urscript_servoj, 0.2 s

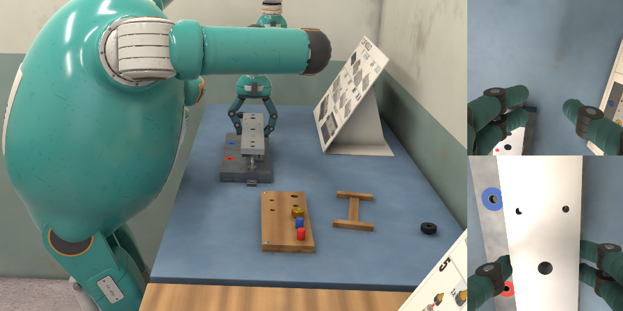R joints 105 16 -77 97 -94 86 -64, 346 120 84, 0 1 -100, 97 -24 0, 50, tips 0 -34 145, 12 33 146, -12 33 147. L joints 104 92 -80 106 -76 87 29, 456 360 203, 1 0 -100, 99 -15 1, 30, tips 0 24 145, 12 -22 147, -12 -22 147. Torso joints 446. Base. Camera -16 -1275 533, 21 92 -34, 98 -21 2
servoj([1.8255, 0.2868, -1.3493, 1.6849, -1.6376, 1.5070, -1.1240]) # right
rq_move(154) # right
set_thumb([0.000, -0.034, 0.145]) # right
set_index([0.012, 0.033, 0.146]) # right
set_middle([-0.012, 0.033, 0.147]) # right
servoj([1.8191, 1.6045, -1.3994, 1.8525, -1.3211, 1.5224, 0.4985]) # left
rq_move(195) # left
set_thumb([0.000, 0.024, 0.145]) # left
set_index([0.012, -0.022, 0.147]) # left
set_middle([-0.012, -0.022, 0.147]) # left
set_torso([0.446])
set_base([0.000, 0.000, 0.0000])

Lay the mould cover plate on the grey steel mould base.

servoj([1.8249, 0.2924, -1.3515, 1.6926, -1.6289, 1.5177, -1.1215]) # right
rq_move(184) # right
set_thumb([0.000, -0.012, 0.139]) # right
set_index([0.012, 0.016, 0.142]) # right
set_middle([-0.012, 0.016, 0.143]) # right
rq_move(194) # left
set_thumb([0.000, 0.024, 0.146]) # left
set_index([0.012, -0.023, 0.147]) # left
set_middle([-0.012, -0.023, 0.147]) # left
